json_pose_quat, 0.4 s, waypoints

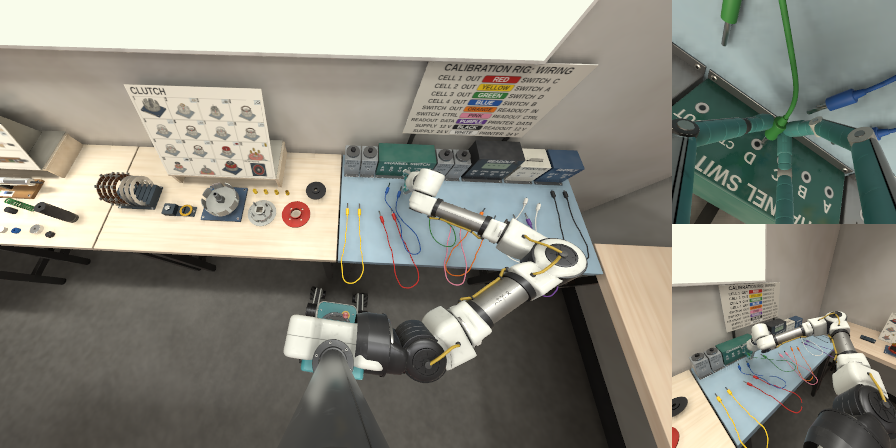R 689 -244 51, 53 0 -85, -15 98 -10, 6, tips 0 -18 198, 3 4 197, -5 4 199. Base. Camera 111 -1 925, 36 5 -93, 13 -99 0
{"arm": {"position": [0.689, -0.244, 0.051], "rotation": [0.276, -0.087, 0.957, -0.026], "gripper": 0.006, "thumb": [0.000, -0.018, 0.198], "index": [0.003, 0.004, 0.197], "middle": [-0.005, 0.004, 0.199]}, "base": [0.000, 0.000, 0.000]}

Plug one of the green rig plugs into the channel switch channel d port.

{"arm": {"position": [0.690, -0.242, 0.047], "rotation": [0.277, -0.083, 0.957, -0.027], "gripper": 0.028, "thumb": [0.000, 0.005, 0.190], "index": [-0.024, -0.014, 0.182], "middle": [0.025, -0.014, 0.182]}}
